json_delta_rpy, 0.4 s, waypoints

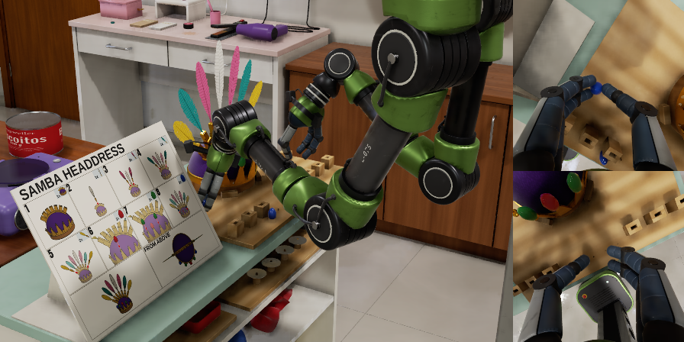R 476 -287 125, 27 -15 -95, -50 -86 0, 24, tips 0 -21 145, 12 20 146, -12 20 146. L 612 -70 65, 31 14 -94, 37 -93 -2, 9, tips 0 13 145, 12 -12 147, -12 -15 147. Base. Camera -159 1366 816, 38 -84 -39, -91 -41 0

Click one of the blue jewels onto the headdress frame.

{"right": {"position": {"x": -47.6, "y": 24.2, "z": -18.5}, "rotation": {"roll": -1.1, "pitch": -1.9, "yaw": 8.1}, "thumb": {"thumb_x": 0.0, "thumb_y": 1.3, "thumb_z": -0.3}, "index": {"index_x": 0.0, "index_y": -0.5, "index_z": -0.1}, "middle": {"middle_x": 0.0, "middle_y": 0.6, "middle_z": 0.1}}, "left": {"position": {"x": 10.8, "y": -98.0, "z": 52.6}, "rotation": {"roll": 1.8, "pitch": 0.5, "yaw": -4.0}, "grip": 0.00, "thumb": {"thumb_x": 0.0, "thumb_y": -4.3, "thumb_z": -1.2}, "index": {"index_x": 0.0, "index_y": 3.7, "index_z": -1.3}, "middle": {"middle_x": 0.0, "middle_y": 4.8, "middle_z": -1.9}}, "base": {"forward": 0.7, "left": -0.3, "turn_left": 0.0}}
